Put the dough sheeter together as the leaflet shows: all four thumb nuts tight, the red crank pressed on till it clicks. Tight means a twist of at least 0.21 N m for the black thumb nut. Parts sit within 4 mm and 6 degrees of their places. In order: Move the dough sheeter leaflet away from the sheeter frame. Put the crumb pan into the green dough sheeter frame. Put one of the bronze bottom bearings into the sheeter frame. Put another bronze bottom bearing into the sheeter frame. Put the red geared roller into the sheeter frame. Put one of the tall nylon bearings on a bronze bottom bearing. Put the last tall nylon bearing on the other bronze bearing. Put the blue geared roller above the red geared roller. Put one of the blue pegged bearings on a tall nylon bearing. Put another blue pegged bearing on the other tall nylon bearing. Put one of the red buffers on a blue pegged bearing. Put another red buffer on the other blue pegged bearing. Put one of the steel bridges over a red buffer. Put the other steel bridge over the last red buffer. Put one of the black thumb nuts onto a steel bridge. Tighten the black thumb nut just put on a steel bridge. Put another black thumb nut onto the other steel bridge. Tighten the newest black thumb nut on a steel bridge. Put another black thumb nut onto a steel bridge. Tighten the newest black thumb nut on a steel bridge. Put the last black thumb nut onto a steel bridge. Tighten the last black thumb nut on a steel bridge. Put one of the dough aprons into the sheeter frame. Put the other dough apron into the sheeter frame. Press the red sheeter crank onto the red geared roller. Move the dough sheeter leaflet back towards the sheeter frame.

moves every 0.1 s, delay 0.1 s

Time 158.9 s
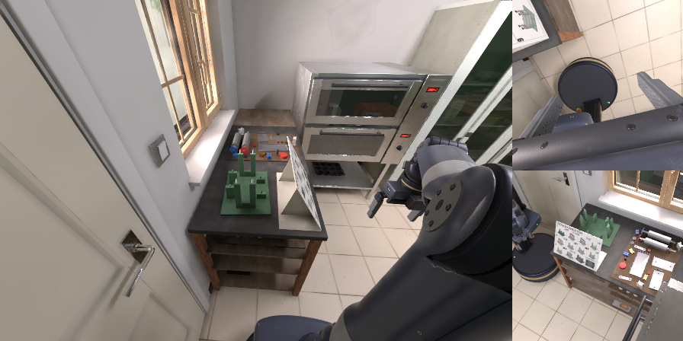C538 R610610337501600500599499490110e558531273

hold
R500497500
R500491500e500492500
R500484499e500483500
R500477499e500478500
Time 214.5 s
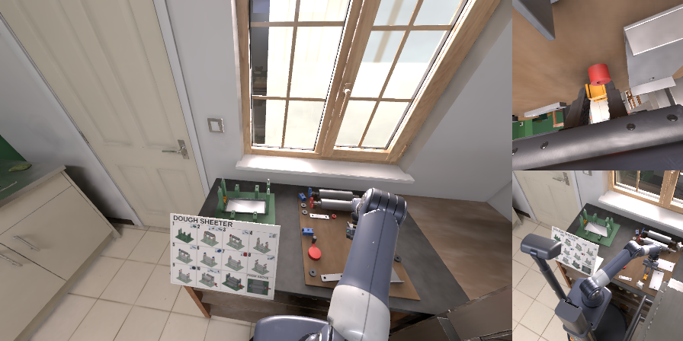C538 R620690341494569428600500492025e590591331

R496471522506480502500
R494471532510472503500
R490473541511465503500
R486476546511460503500
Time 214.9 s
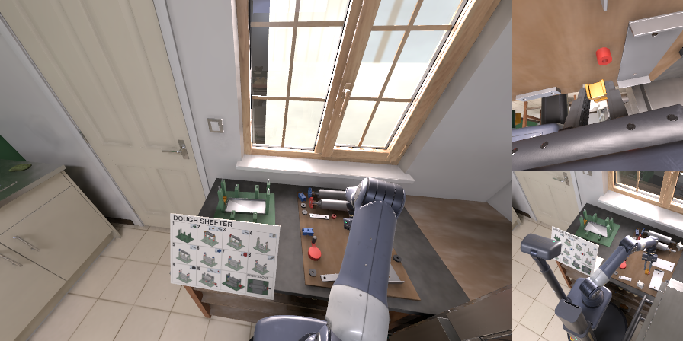C538 R619678353515577438596502527025e579578331

R481477549510458503500
R477476550509457503500
R471477550507457502500
R466477549506457500500
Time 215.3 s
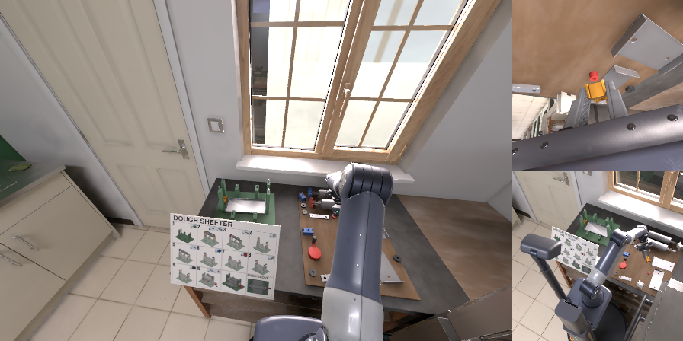C538 R610668375543585469561499579025e564566328

R461477546506457499500
R456476544505457499500
R452477541504458498500
R449478538504459497500
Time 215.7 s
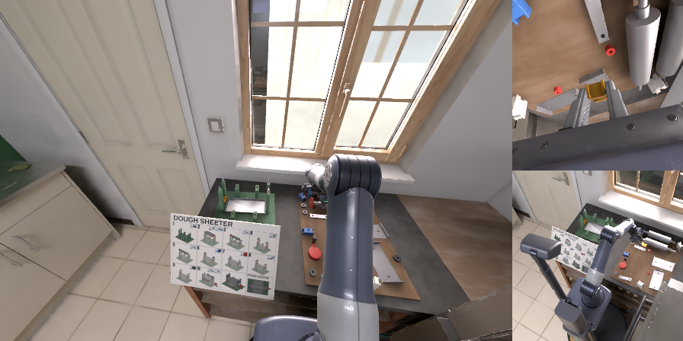C538 R592658395552585507500492600025e552557323

R444478533504460496500
R442478527504461495500
R440479522504462495500
R438480518504462494500
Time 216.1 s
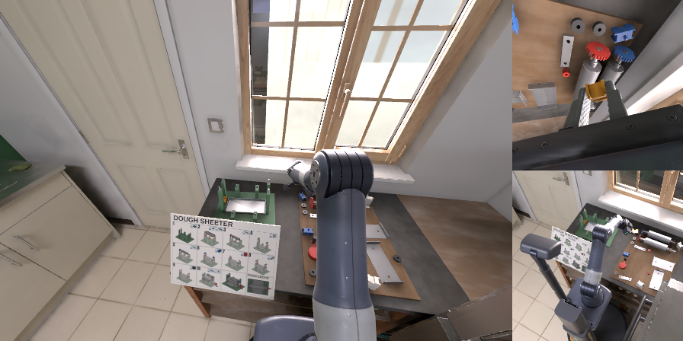C538 R567649409543580541442489581025e543551317

R436480512504463493500
R436480507505465493500
R438483503505467493500
R443489499505469494500
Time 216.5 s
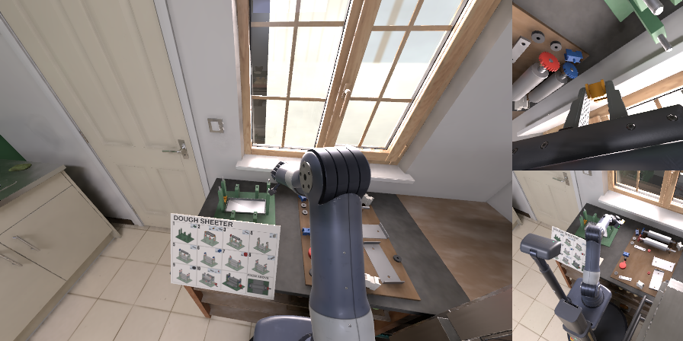C538 R538641415522573565408494538025e536546310

R456500497504476495500
R470511496503484497500
R485519498502492499500
R495522499
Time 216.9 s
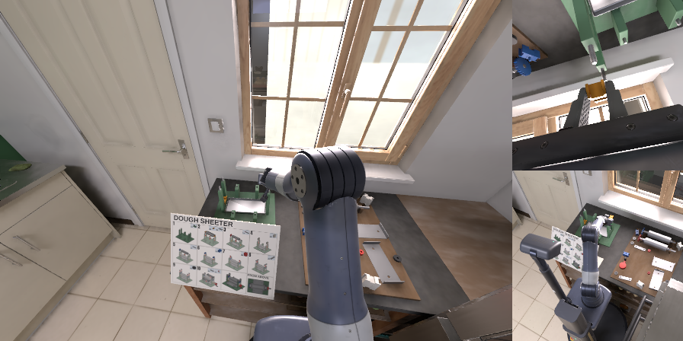C538 R520642414505568573400500507025e533547310

R500517499
R501509498500500500500
R501503499
hold
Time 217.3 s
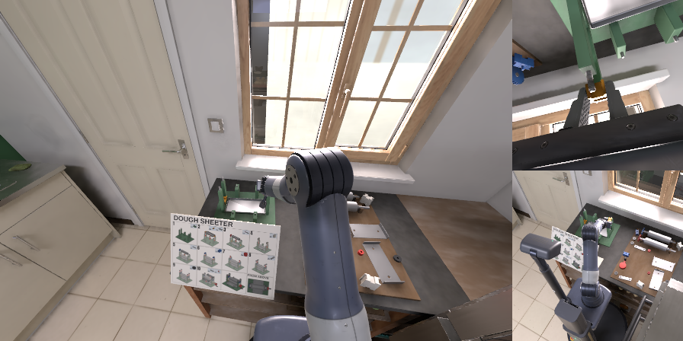C538 R520649414504568573400500506025e532549313

hold
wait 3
R502498498
hold
R502499499
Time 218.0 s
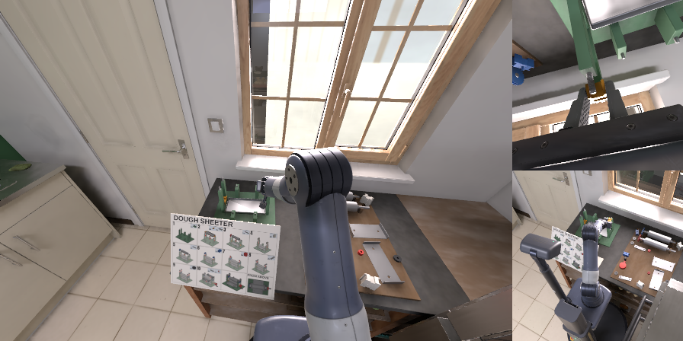C538 R520649414504568573400500506025e532549313

hold
hold
R501498499501500500500
R501499498
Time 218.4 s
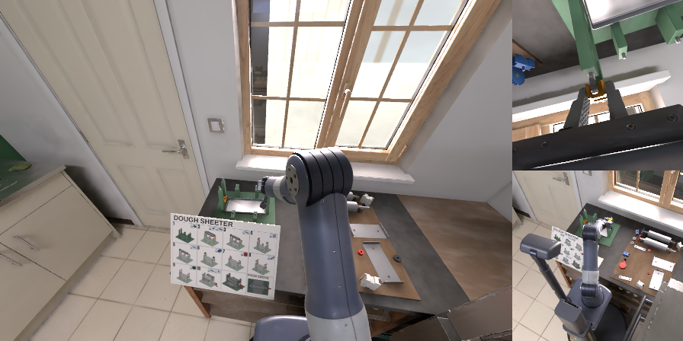C538 R520649414504568573400500506025e532549313

R500501498501501500500
R500502499
R501503499
R501503499
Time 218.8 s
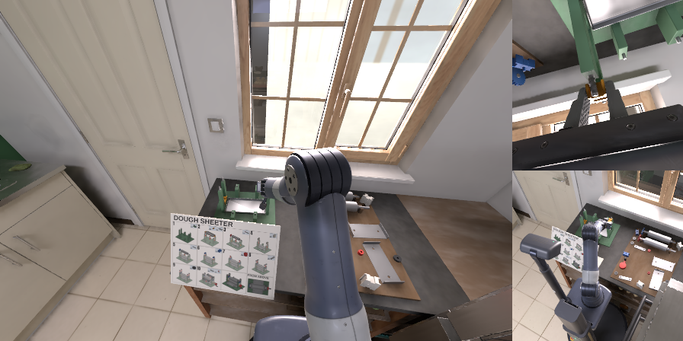C538 R520650413505567574400500507025e532550314

R501503499
R501503499
R501502499
hold
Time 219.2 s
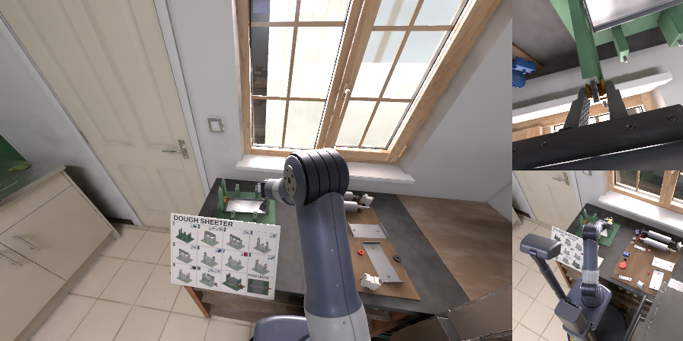C538 R520652413505567574400500507025e531550315

R501498499
hold
hold
hold
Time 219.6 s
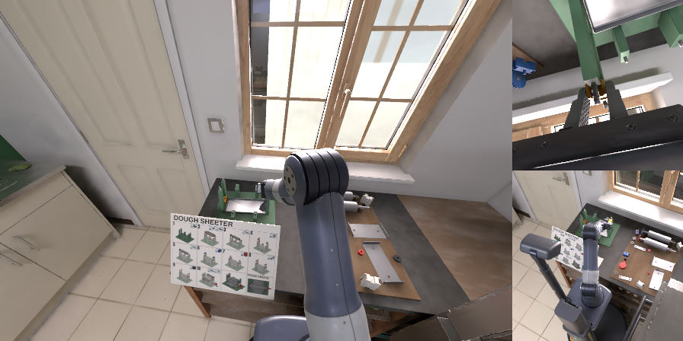C538 R520652413505567574400500507025e531550315

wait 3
R500498499
R500496499
R501495499
R501494499
R501494499
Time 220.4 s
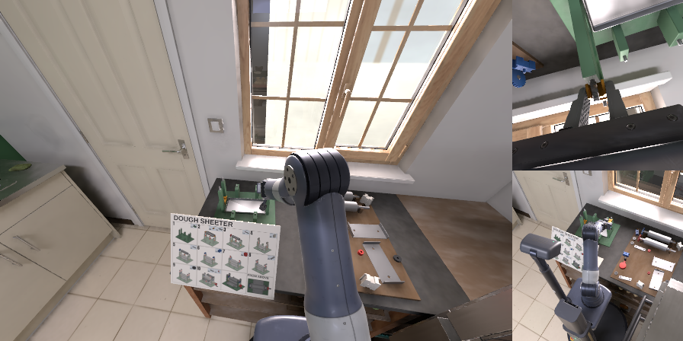C538 R520651413505567574400500507025e531550314

hold
hold
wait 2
R500499499
R500500499
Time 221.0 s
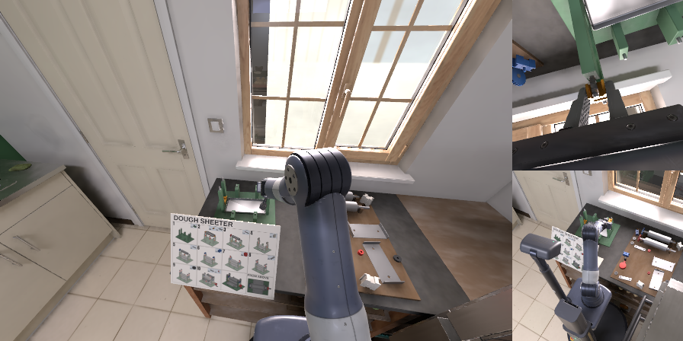C538 R520650413505567574400500507025e532549314

R501502499
R501504499
R501504499
R500502499
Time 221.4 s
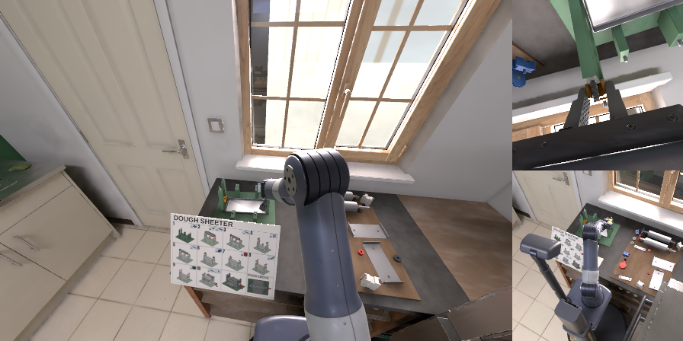C538 R520652413505568574400500507025e531550315

hold
R501499499
hold
hold
hold
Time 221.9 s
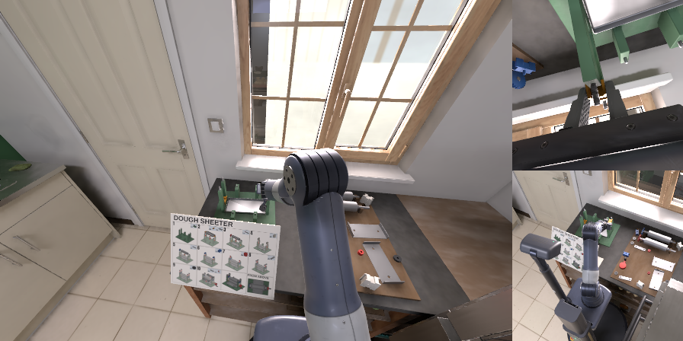C538 R520653413505567574400500507025e531551315

R501499499
R501503499
R500509499
R500516499
R500522499
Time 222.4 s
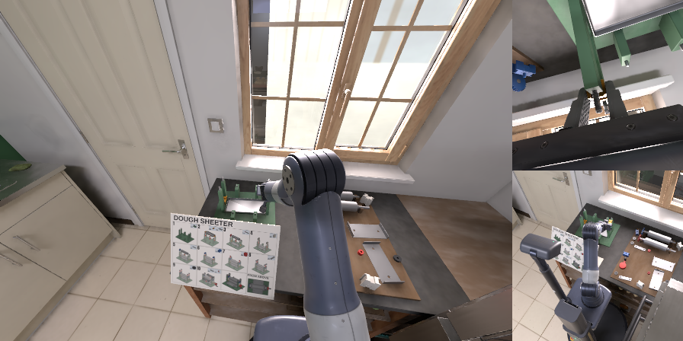C538 R520657413505568574400500507025e531553317

R501525499501500499500
R501527499
R501528499
R501527500
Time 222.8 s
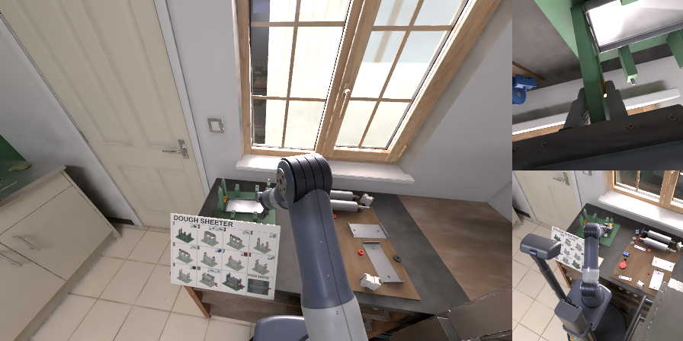C538 R520669413506567574400501507025e529560324

R501526500
R501524500
R501519500
R501513500
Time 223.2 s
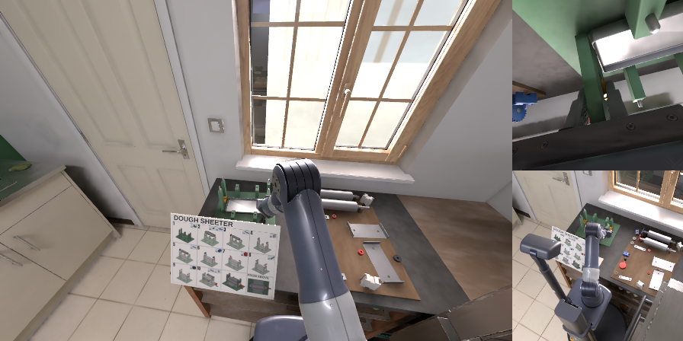C538 R520680413506567574400501507025e527567330

R501506500
R501502500
R501500500
hold
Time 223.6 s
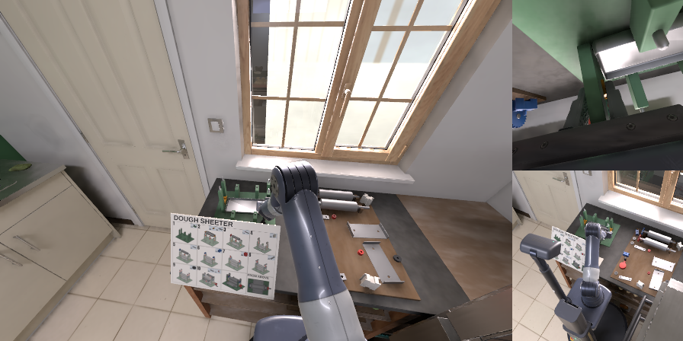C538 R520682413506567574400501507025e527569331

hold
R501499499
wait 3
R501499499500500500540
R501499499500500500540
R501499499500500500540
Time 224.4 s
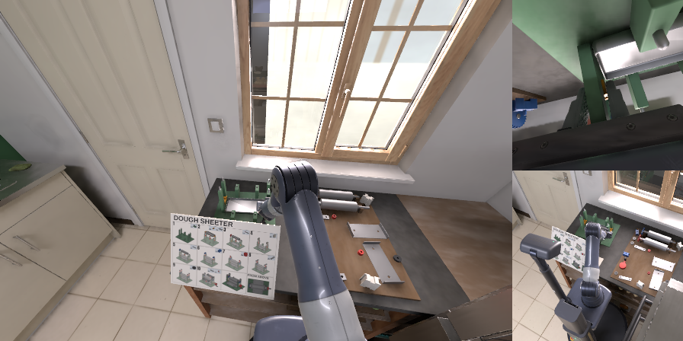C538 R520682413506567574400501507036e527569330

hold
R500499499
hold
hold
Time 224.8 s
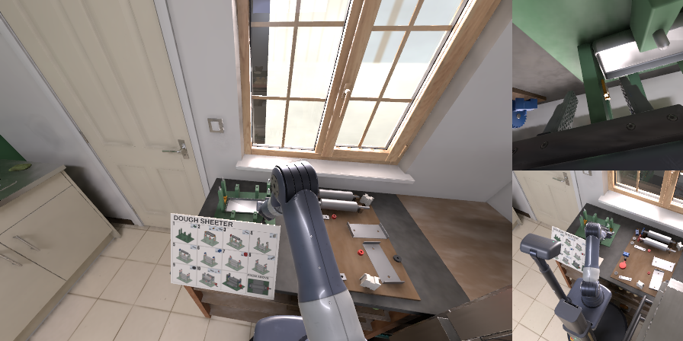C538 R520682413506567574400501507067e527569330

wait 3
R501498499
R501494500
R501488500
R500479499
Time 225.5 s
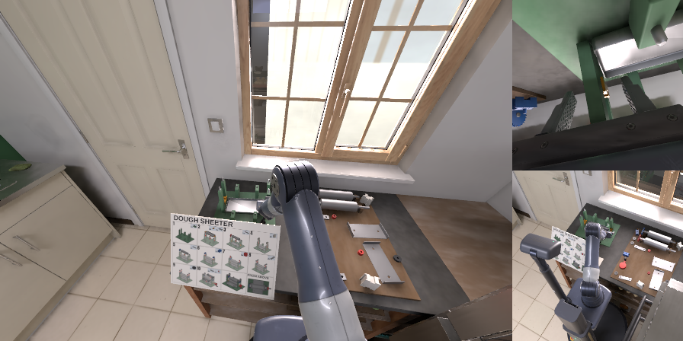C538 R520680414506567574400501507067e527567329

R500471499
R501467499
R501464499
R501463499
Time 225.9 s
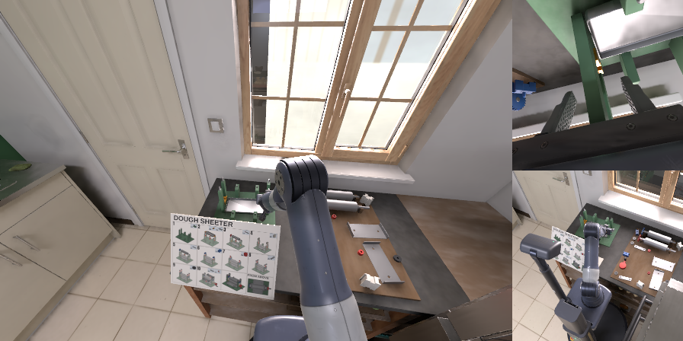C538 R520666414506567574400501507067e529558322

R500463499500500501500
R501464499500501501500
R506466501500504502500
R514472506501511506500
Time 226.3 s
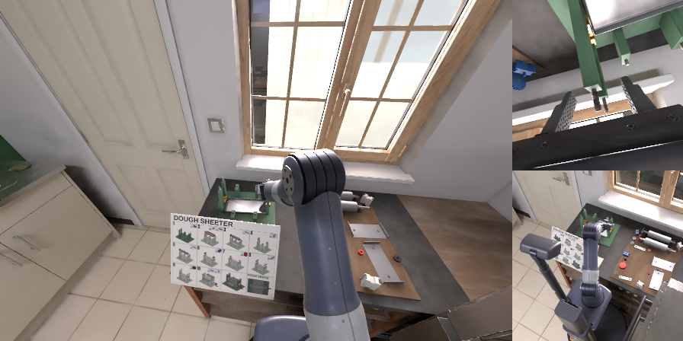C538 R521651414506567574400499509067e531550314

R524480510502519512500
R534489514503528517500
R543496516505534521500
R547500515506537523500
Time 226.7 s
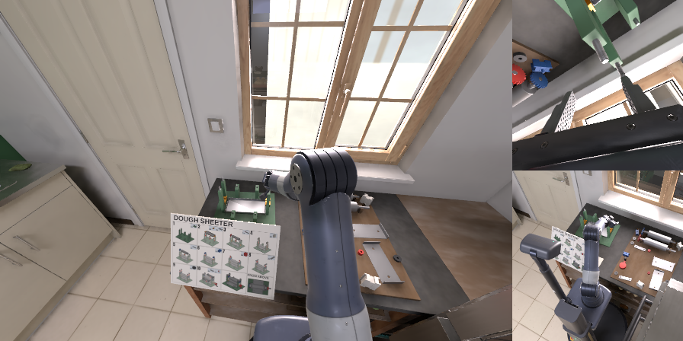C538 R535645420519567572415475546067e535550315

R548501512506538523500
R547502509507539523500
R546503507508539522500
R545504505508538522500
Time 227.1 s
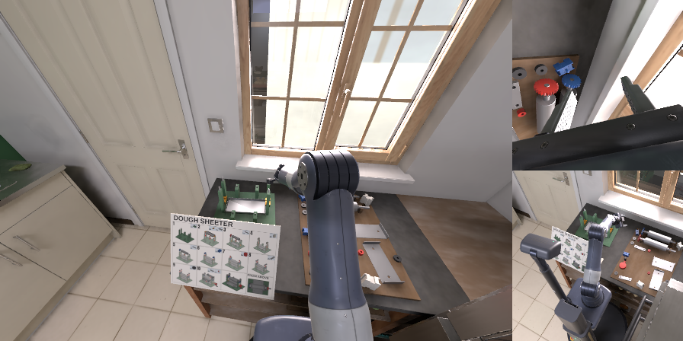C538 R555647425534569563467446577067e540554321

R544505502509538522500
R543505499510539521500
R541505498510539521500
R539506496510539521500
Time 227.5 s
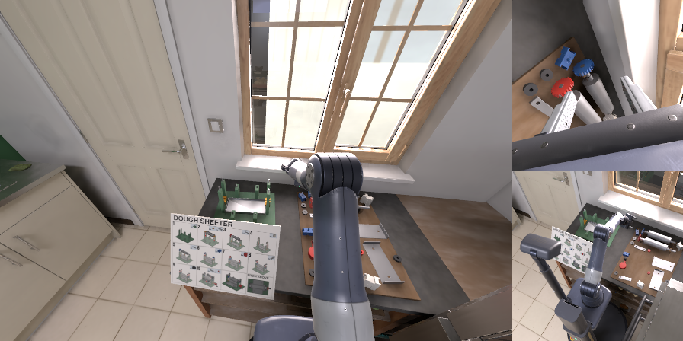C538 R574649425544575550533435569067e547559325

R538507495510539521500
R536508494510539520500
R534508492510539519500
R532508491510540519500
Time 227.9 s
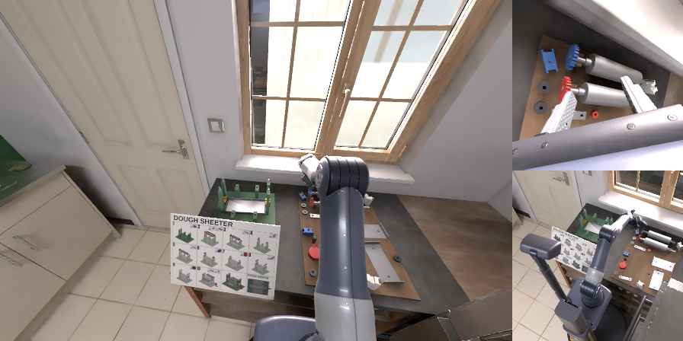C538 R590653423545582535581446524067e554564329

R530509491510540519500
R528509491510540518500
R526510491510541518500
R524510491509541518500
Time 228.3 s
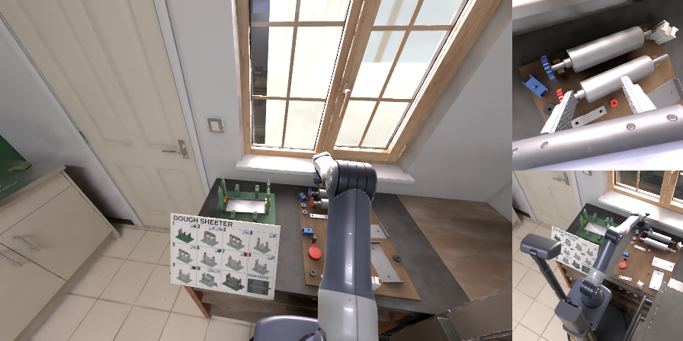C538 R602657420537590523589473463067e563570331

R523511491508540518500
R521511491508541518500
R520511491507541518500
R518511492506541518500
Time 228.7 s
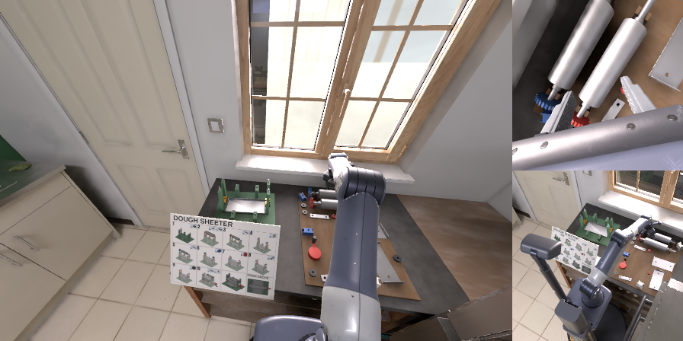C538 R611663416523596515553500415067e572576333

R517512493505540518500
R515510493505536517500
R512508494504529514500
R508505496502520510500
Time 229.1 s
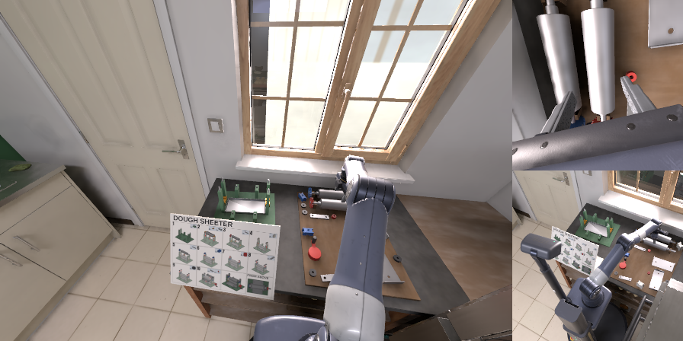C538 R618667413505599514500514401067e581583333

R504503498501512505500
R501501499500505502500
R500499499
hold
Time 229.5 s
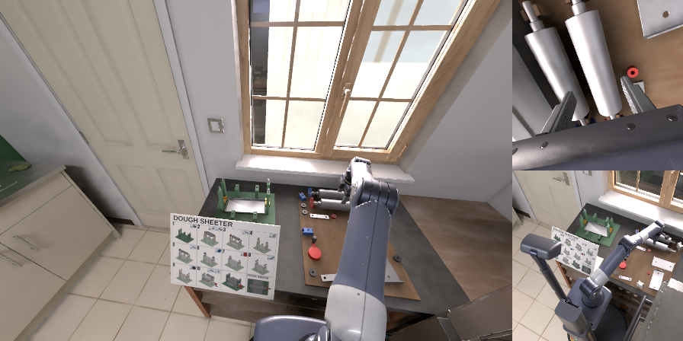C538 R619668413501599514488514402067e583585333

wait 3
R499499499
R498499499
hold
hold
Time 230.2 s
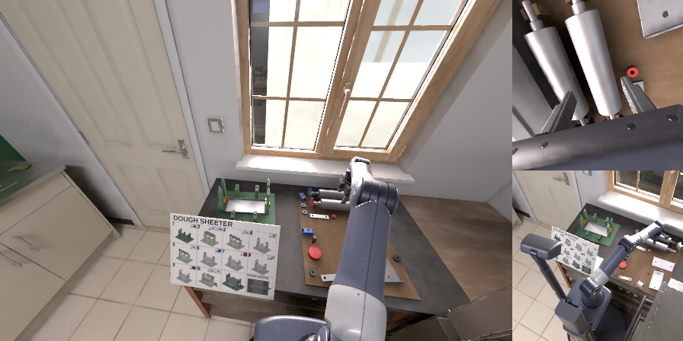C538 R619668413502599514489514402067e582584333

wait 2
R500500499
R500504499
R501509500
R501517500
R502524501
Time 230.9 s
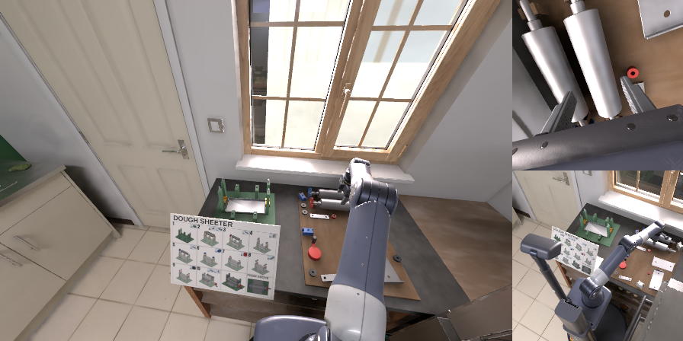C538 R619671413502599514489514402067e583587334

R502528502
R501528502
R500525502
R500520502
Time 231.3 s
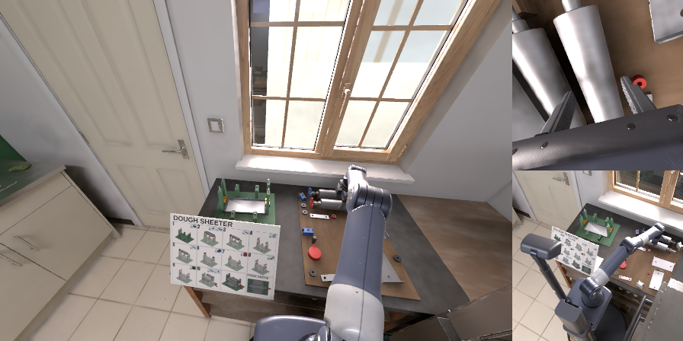C538 R620684414501599514489514402067e584595336

R500513502
R500508501
R500503500
hold
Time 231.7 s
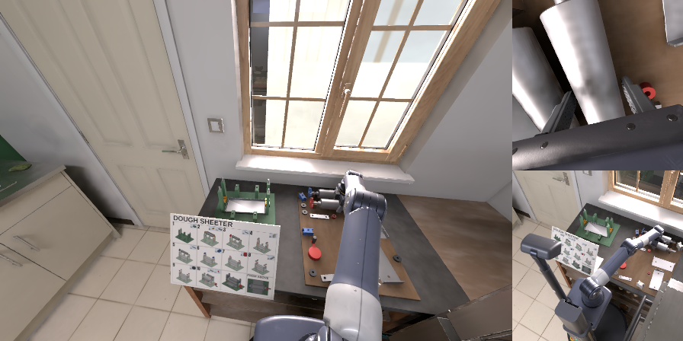C538 R620689415502599514489514402067e584599337

hold
R500499499501500500478
hold
hold
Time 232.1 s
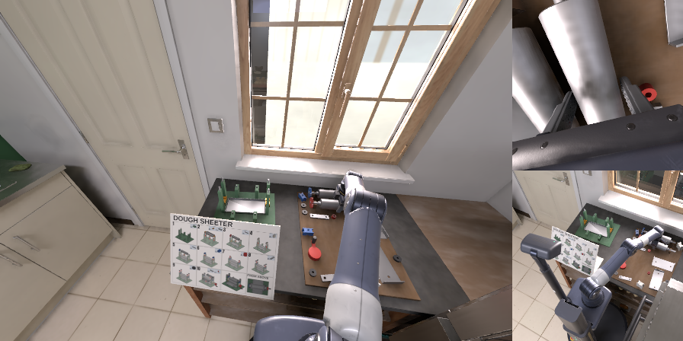C538 R620689415502599514489514402056e585599337

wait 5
R500497499
R500493499
R500483499
R500471500
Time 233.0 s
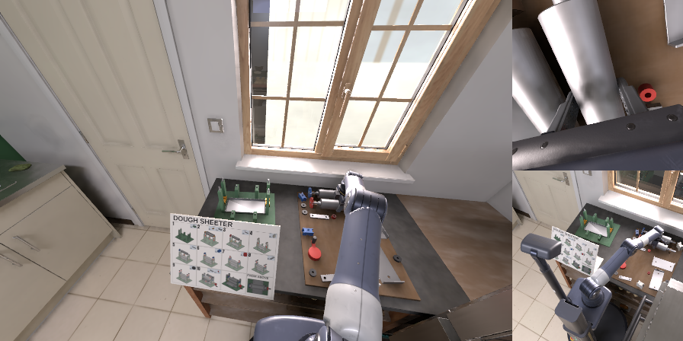C538 R620689415501599514489514402056e584597336

R500460500
R499451499
R497446500
R494448502
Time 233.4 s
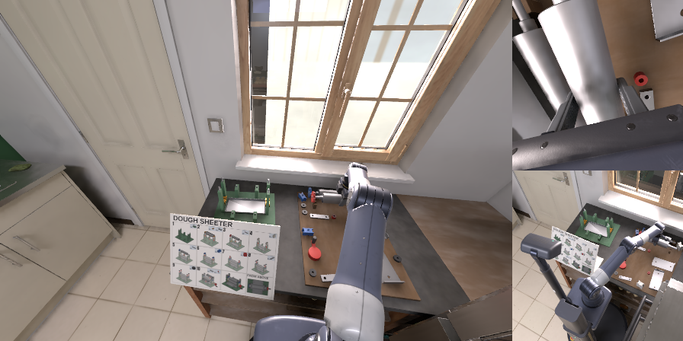C538 R620672415502599514489514402056e583587333

R486456505
R475465509
R465473513499499500500
R457480515
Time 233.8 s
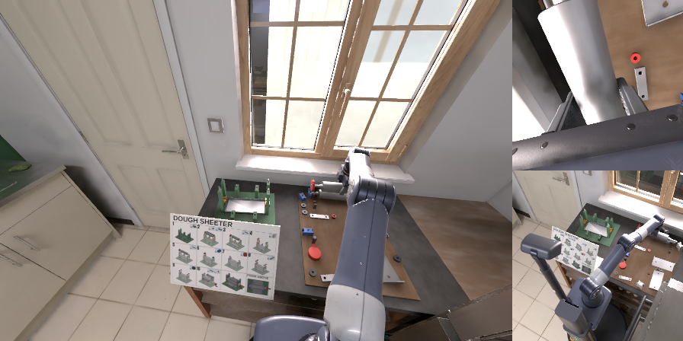C538 R612655418502599514489514402056e577582334

R453483515500499500500
R451483514
R451483512
R451485511500499500500
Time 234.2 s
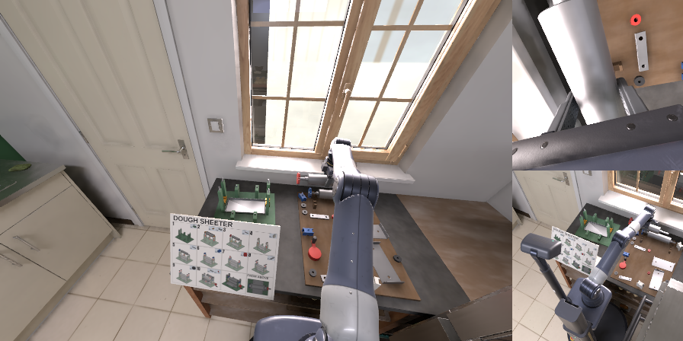C538 R591649425502599513490513401056e566580336

R451485509
R450485507
R449485505500499501500
R449485503500498501500
